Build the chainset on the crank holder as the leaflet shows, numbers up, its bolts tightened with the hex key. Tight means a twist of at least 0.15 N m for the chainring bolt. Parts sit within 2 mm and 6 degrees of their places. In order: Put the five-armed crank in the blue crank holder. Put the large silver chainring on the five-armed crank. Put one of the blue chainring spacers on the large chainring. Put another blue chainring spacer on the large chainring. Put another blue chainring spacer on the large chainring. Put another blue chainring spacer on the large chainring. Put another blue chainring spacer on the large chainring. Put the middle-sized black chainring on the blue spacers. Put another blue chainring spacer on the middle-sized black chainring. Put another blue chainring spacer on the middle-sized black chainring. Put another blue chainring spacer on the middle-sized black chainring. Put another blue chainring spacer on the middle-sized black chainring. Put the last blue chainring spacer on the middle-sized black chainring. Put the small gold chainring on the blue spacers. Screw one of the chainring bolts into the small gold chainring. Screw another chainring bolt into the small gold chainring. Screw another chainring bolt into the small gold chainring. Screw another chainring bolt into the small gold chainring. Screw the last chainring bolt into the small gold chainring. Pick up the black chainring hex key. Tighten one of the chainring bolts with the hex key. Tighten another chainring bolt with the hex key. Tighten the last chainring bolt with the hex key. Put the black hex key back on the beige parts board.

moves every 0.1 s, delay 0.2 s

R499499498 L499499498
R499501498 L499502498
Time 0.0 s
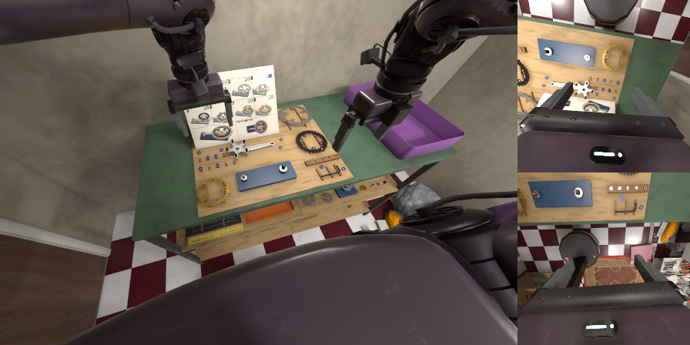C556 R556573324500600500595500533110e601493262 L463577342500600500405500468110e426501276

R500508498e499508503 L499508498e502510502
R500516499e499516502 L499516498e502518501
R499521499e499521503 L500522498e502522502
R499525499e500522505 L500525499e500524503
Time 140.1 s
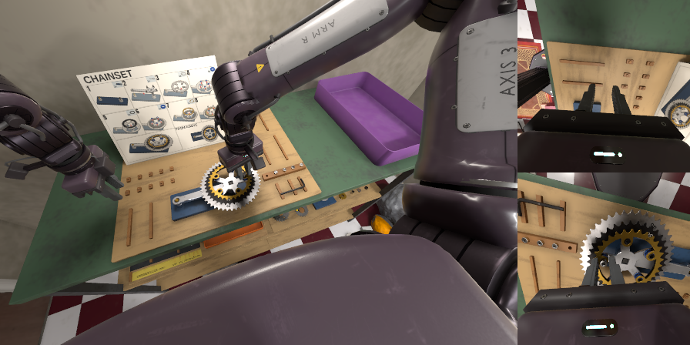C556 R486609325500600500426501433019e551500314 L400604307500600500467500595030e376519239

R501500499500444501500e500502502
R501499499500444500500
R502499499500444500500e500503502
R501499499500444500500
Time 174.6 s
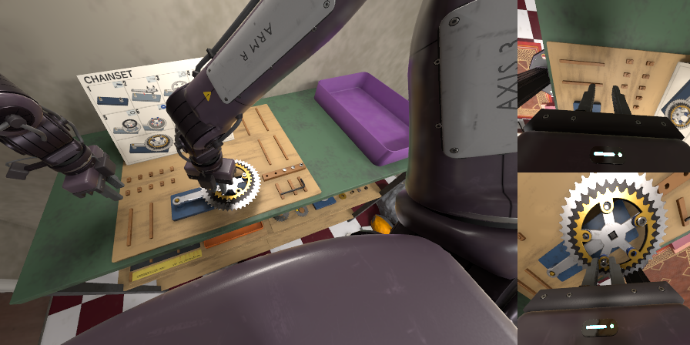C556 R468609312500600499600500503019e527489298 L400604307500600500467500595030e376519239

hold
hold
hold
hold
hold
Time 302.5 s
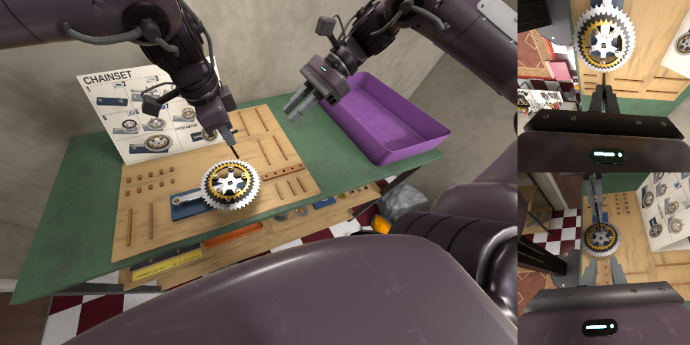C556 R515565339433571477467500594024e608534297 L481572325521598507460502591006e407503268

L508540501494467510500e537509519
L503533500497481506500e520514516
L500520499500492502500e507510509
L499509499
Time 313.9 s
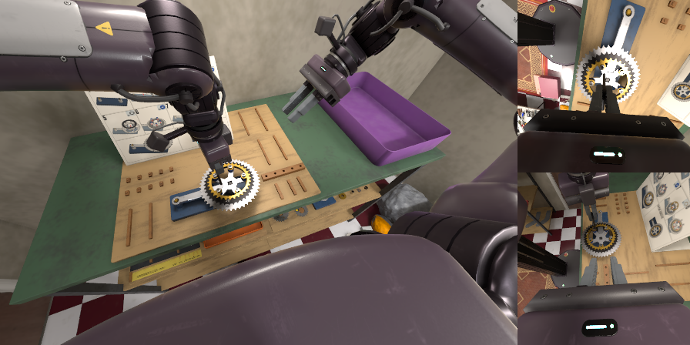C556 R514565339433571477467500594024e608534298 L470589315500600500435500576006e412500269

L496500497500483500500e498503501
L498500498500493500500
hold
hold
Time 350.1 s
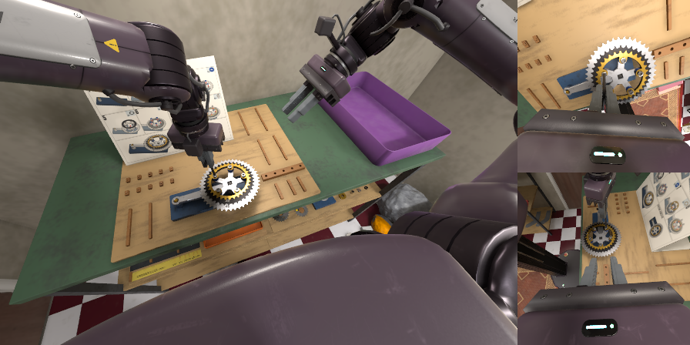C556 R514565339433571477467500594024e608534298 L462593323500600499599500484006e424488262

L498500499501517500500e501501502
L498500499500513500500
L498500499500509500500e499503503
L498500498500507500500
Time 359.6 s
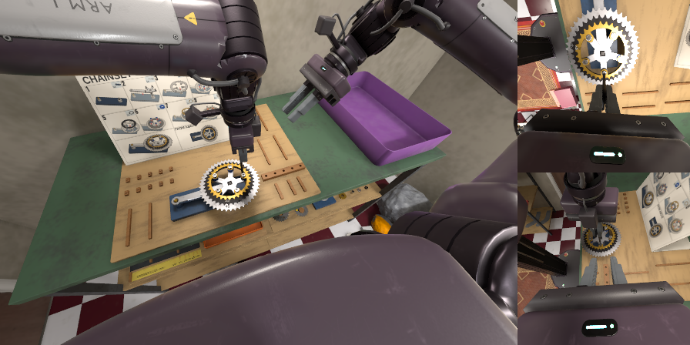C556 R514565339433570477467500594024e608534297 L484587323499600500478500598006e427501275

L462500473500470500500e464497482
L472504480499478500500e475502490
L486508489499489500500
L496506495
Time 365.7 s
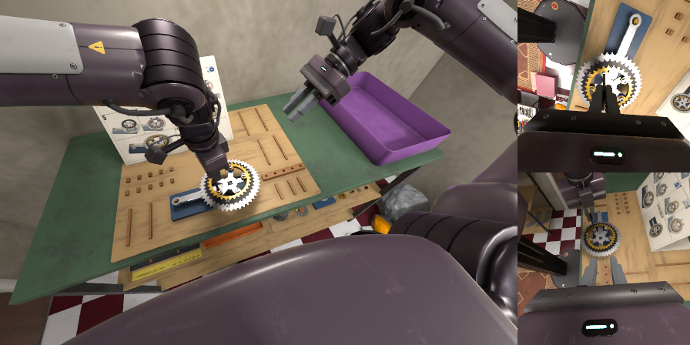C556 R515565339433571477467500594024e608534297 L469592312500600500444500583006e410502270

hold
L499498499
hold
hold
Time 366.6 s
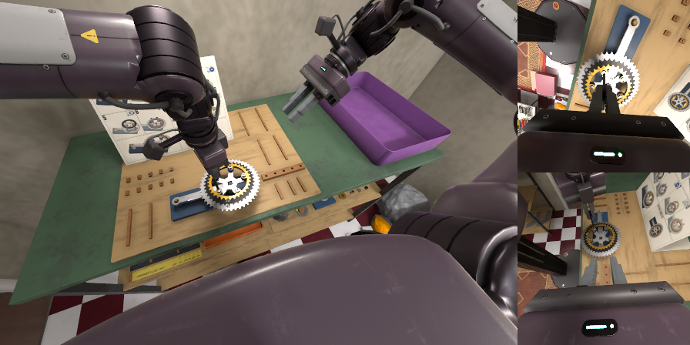C556 R515565339433571477467500594024e608534298 L469589313500600500443500582006e411501269

L511500540500470500500e533500516
L512500544501468500500e535508519
L508504532501477500500e524512517
L503507516501488500500e512510511
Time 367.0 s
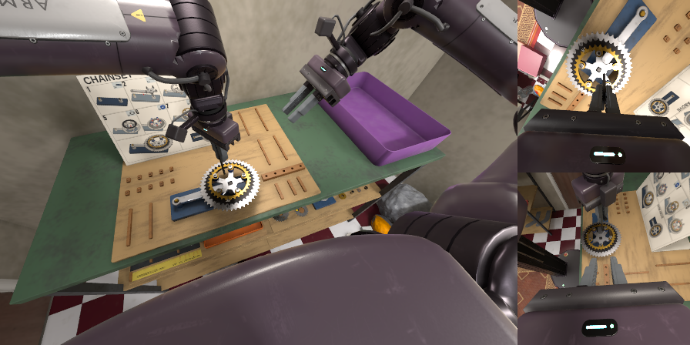C556 R515565339433571477467500594024e608534298 L473588328500600499417500556006e420500273

L500505504501495500500
hold
hold
L500499499
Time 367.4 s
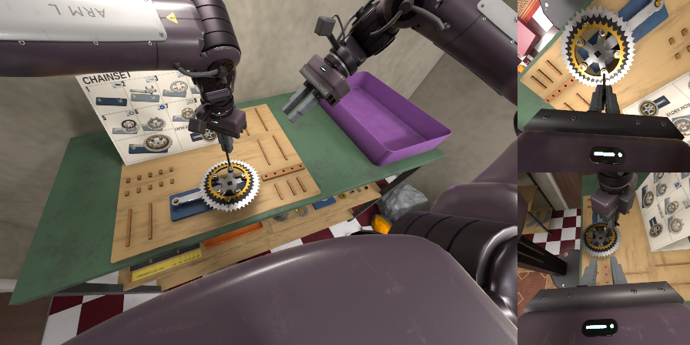C556 R514565339433571477467500594024e608534297 L475590334500600500409500541006e426504278

hold
L499501499500499499500
L498502498
L498502498
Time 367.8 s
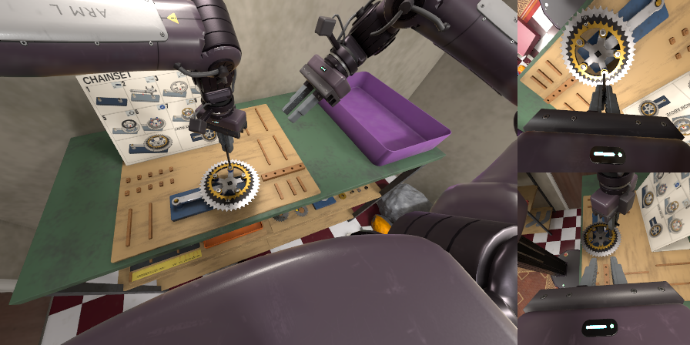C556 R514565339433571477467500594024e608534297 L475590335500600500409500541006e426504278

L499503498
L500504498
L500503498
hold
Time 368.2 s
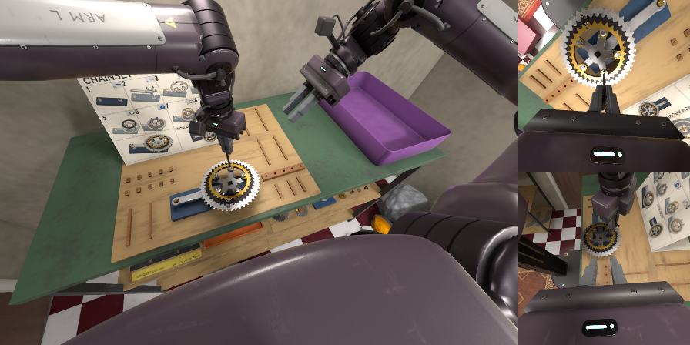C556 R514565339433571477467500594024e608534297 L475592334500600500408501540006e426505278

hold
L499500499
hold
hold
hold
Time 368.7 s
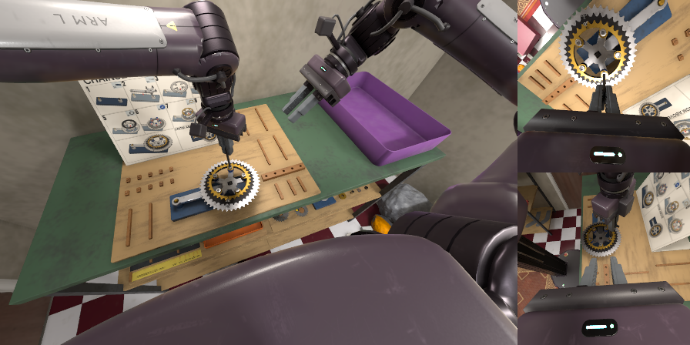C556 R514565339433571477467500594024e608534297 L475592334500600500408500540006e425505278

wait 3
L499500499501505500500
L500500499501511500500
L500499498500513500500
L500499499500513500500
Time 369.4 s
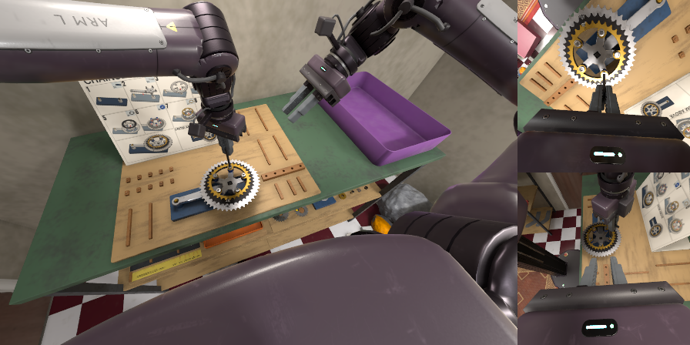C556 R514565339433571477467500594024e608534297 L474593335501600500411501545006e425505279

L499499499500508500500
hold
L499499498501502501500
hold
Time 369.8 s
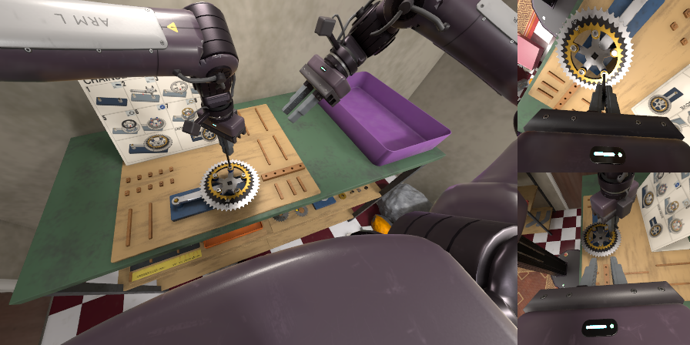C556 R514565339433571477467500594024e608534297 L475593335501600499417501557006e426505278

hold
hold
L499499499500497500500
L499499499500490500500
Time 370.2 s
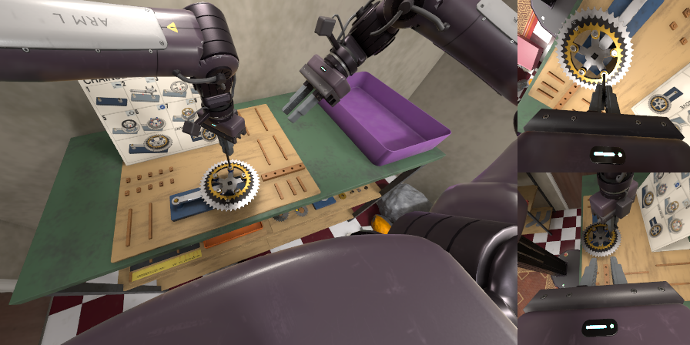C556 R514565339433571477467500594024e608534297 L475593334500600500418500557006e426504278

L499498499500489500500
L499497499501494500500
L499496499501498500500
L499495499
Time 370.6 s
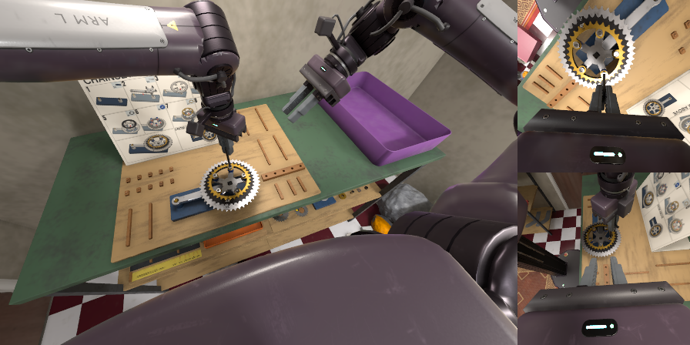C556 R514565339433571477467500594024e608534297 L475592334500600500412501547006e426505278

hold
hold
hold
L500492498
L500482498e507491495
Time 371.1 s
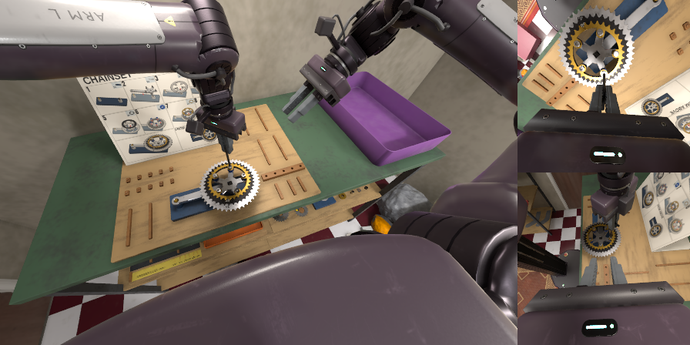C556 R514565339433571477467500594024e608534297 L474591335500600500411500546006e425505278

L499468498500502500500e511480487
L498458497501506498500e510474481
L497464494503518494500
L495477491505531491500
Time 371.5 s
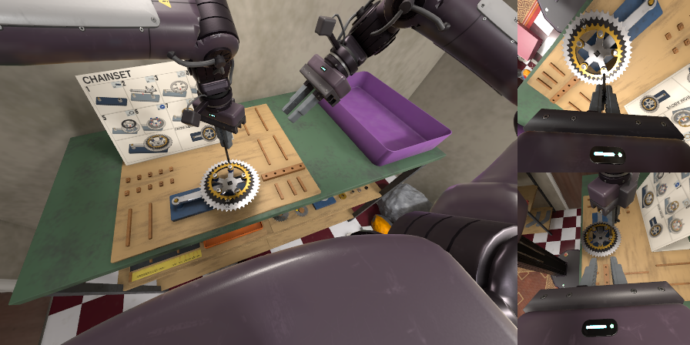C556 R514565339433571477467500594024e608534297 L475581334501600501412500548006e428496272

L493489490509542489500
L493496490513548487500
L494498489516549488500
R499499498 L495498488519548489500
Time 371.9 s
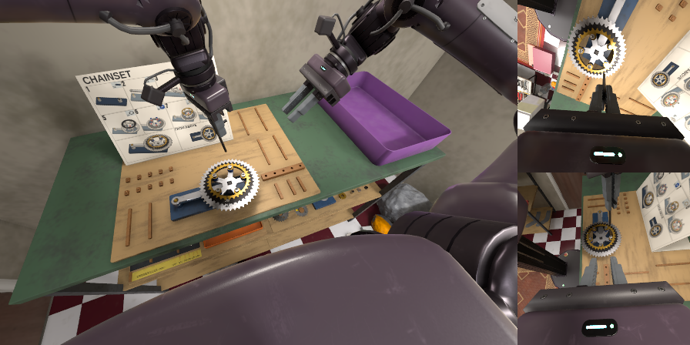C556 R514565339433571477467500594024e608534298 L473572332514599506441504581006e417494265

R496499497 L495497488522547490500e463509475
R490499495 L494497488525547491500e466510474
R476499489 L493497488529545492500e468513473
R461500485 L493498488531543493500
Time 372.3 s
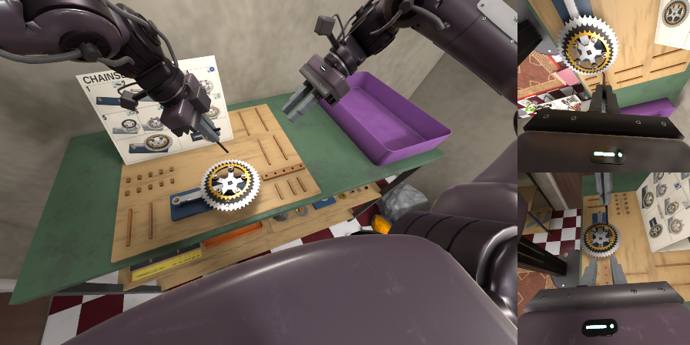C556 R514565339433570477467500594024e608534298 L471571327538591514511481598006e398497254

R451505482 L493497488532539494500
R447508481 L494497490530534495500
R450508481 L496498492522523497500
R457507484e478494519 L498499495512512499500
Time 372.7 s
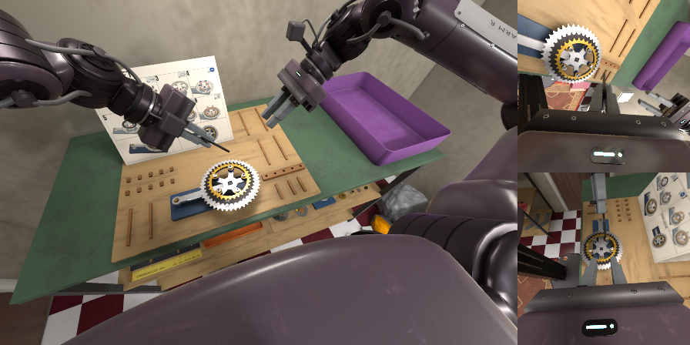C556 R496567333434571476467500594024e602532305 L468570322561576522562436546006e382506240

R472504489 L500499497505505500500
R487500494
R495499497
R499499498 L501499499500500500500
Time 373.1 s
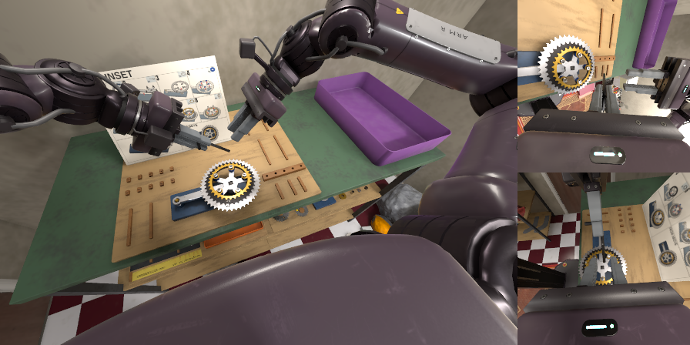C556 R480569327434571477467500594024e596530310 L467570321567571523567429523006e381508237

hold
hold
R493507497
R486515494
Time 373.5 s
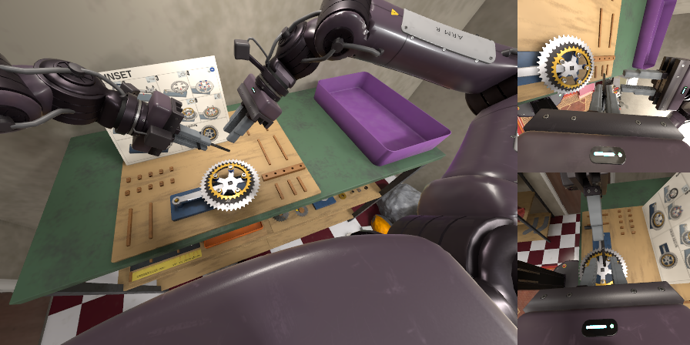C556 R479569327433571477467500594024e595530311 L467570321567571523567429523006e380508238

R485516493
R488513494
R492509495
R495504496
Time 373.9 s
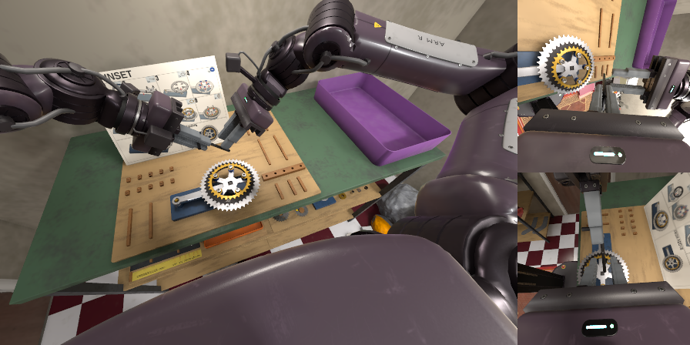C556 R473575325433571477467500594024e592532314 L467570321567571523567429523006e381508238

R498502498
hold
hold
R501499499500501500476
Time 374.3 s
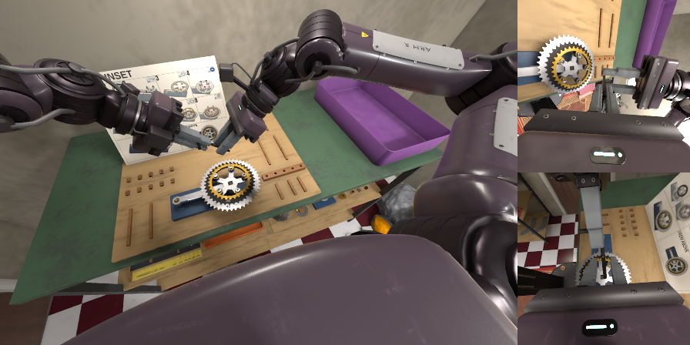C556 R471577324433571477467500594024e591532315 L467570321567571523567429523006e380508238

hold
hold
hold
hold
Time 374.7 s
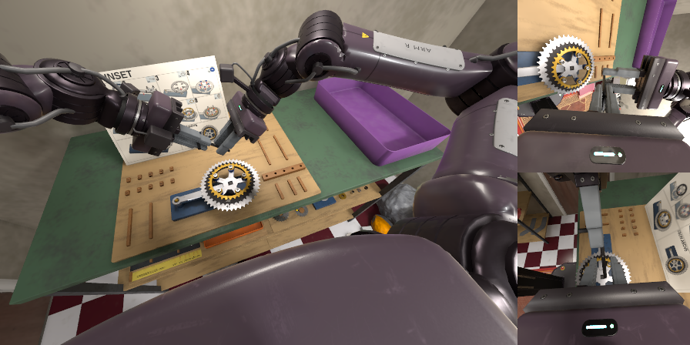C556 R471577324433571477468500595024e591532315 L467570321567571523567429523006e380508238

hold
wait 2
L500500499501500500519
hold
L500499499500500500500
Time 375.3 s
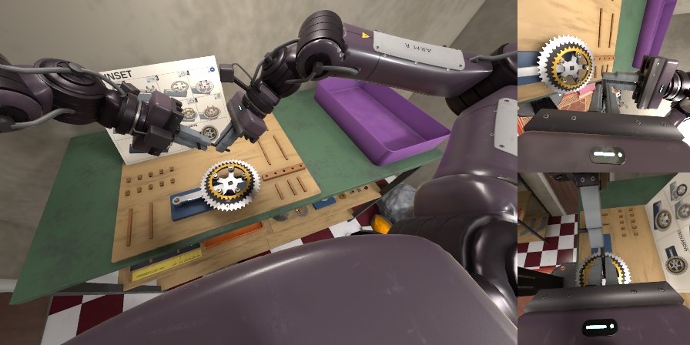C556 R472577324433571477468500595006e591532315 L467570321567571523567429523006e380508238

L500499499
hold
hold
hold
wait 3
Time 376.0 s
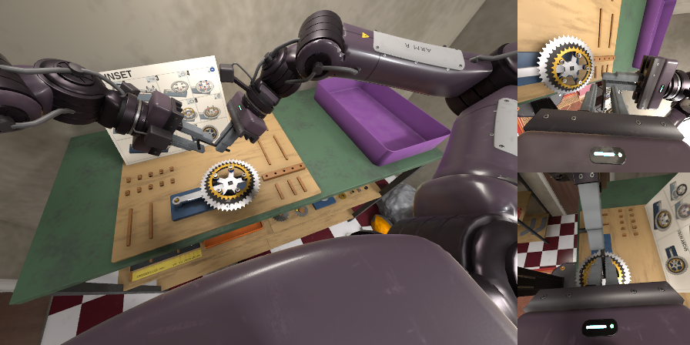C556 R471577324433571477468500595006e591532315 L467570321567571523567429523025e380508238

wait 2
L497495497
L492490495
L483483492
R500499498501499500500 L475478490
R502499498504496500500 L468481488e489512478
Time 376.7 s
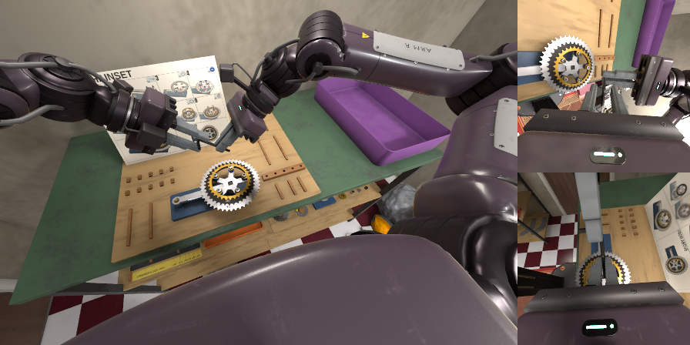C556 R471577324433571477468500595006e591532315 L464567320567571523567429523025e380508235

R506500498508492500500 L463487486e488517478
R514501498518481500500 L459491485e489519478
R522501497528471499500 L459492485e490519481
R527501497532464498500 L471494488e494513489
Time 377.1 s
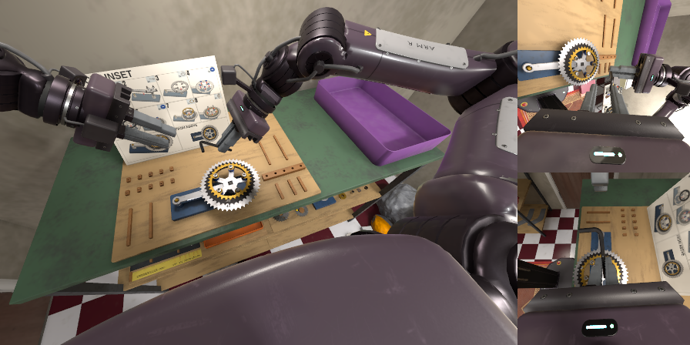C556 R475577324436574478453486587006e592530314 L447559314567570523567429523025e374515222

R529501497532460498500 L485497492e497506496
R530502497530457497500 L495499497
R530502497529456496500e502482492
R530501497527455496500
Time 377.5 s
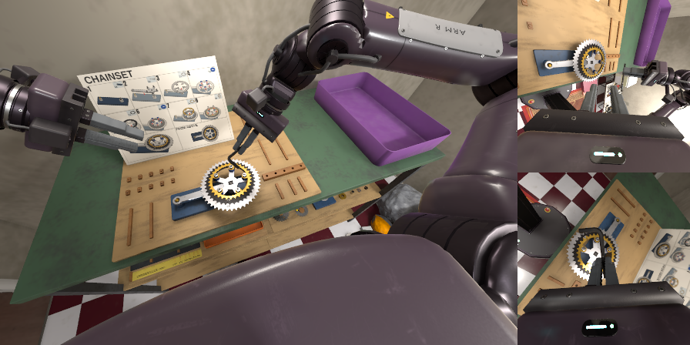C556 R486578323449584482418459540006e594526311 L438558311567570523567429523025e372520218

R530500496525453495500
R529501496523452494500
R529502497520451494500e499481490
R530507497518451493500e499478487
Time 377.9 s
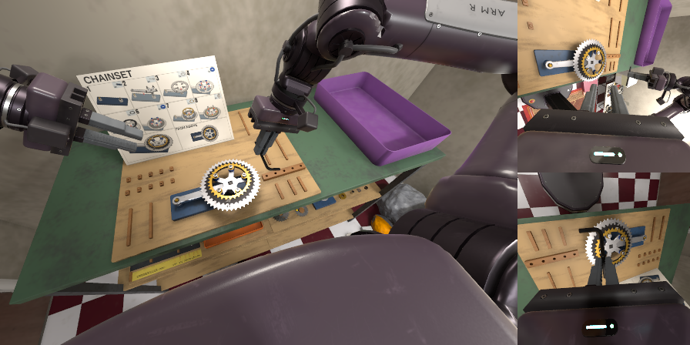C556 R499579322466593488415464461006e595519307 L438558311567571523567429523025e372520218

R530517497516450492500e498481489
R530535497513449491500e496491498
R529551498511450490500e495503508
R526560498508455491500e493512515
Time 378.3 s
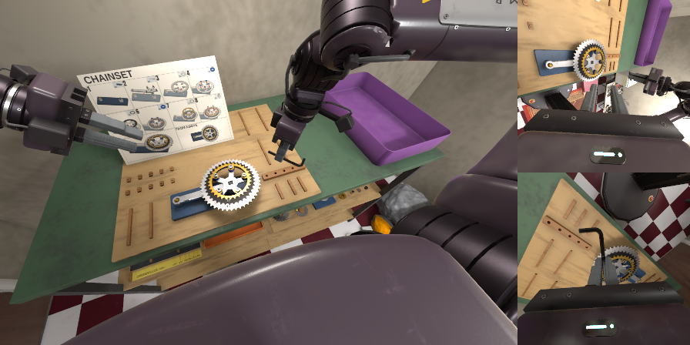C556 R512585321483598494467489406006e595511302 L438558311567571523567429523025e372520218

R522561498505463492500
R513559498503477495500
R506553498502490498500e491527520
R502536498e496526514
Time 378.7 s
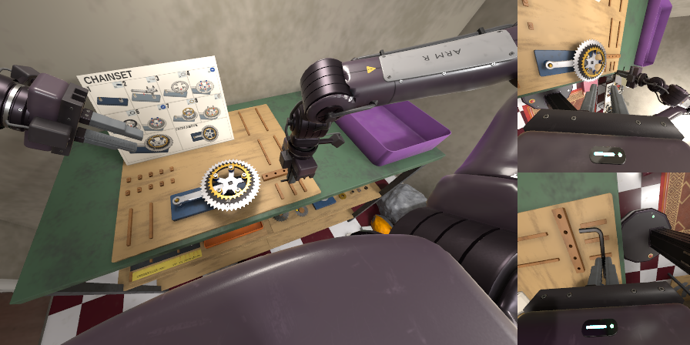C556 R522612320499600499528499404006e592516307 L438558311567571523567429523025e372520218

R500519499e500515507
R500507499e500506503
Re498503502
hold
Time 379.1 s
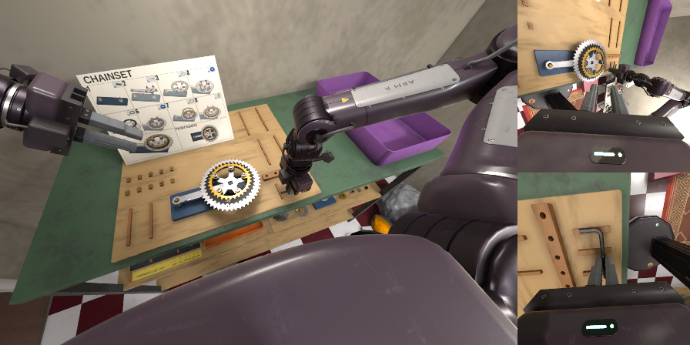C556 R523626320500600500532500405006e590525314 L438558311567571523567429523025e372520218

hold
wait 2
R501500500
R501502500
R501503499500499500500
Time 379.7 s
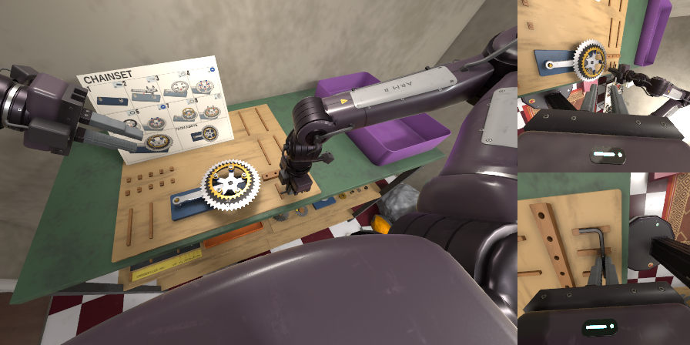C556 R523626320500600500532500405006e590525314 L438558311567571523567429523025e372520218

R501504499
hold
R500499499
hold
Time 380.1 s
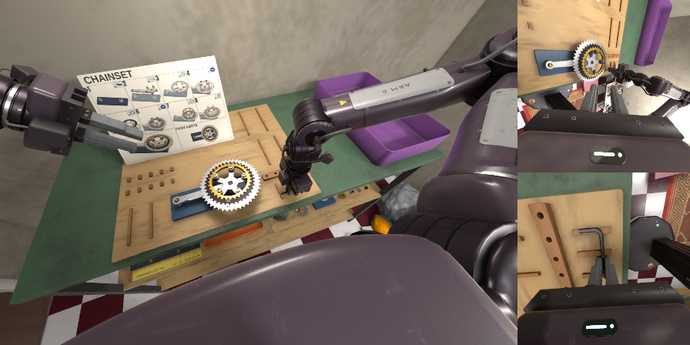C556 R523627320500600500533500406006e589526314 L438558311567571523567429523025e372520218

hold
R501500499
hold
hold
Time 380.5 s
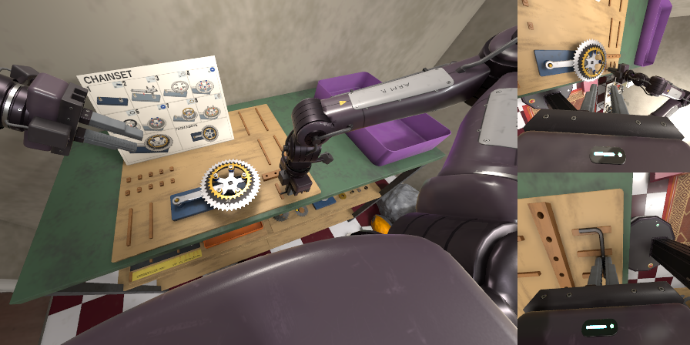C556 R523627320500600500533500406006e589526314 L438558311567571523567429523025e372520218

R501500499500500500520
hold
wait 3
R500499499
hold
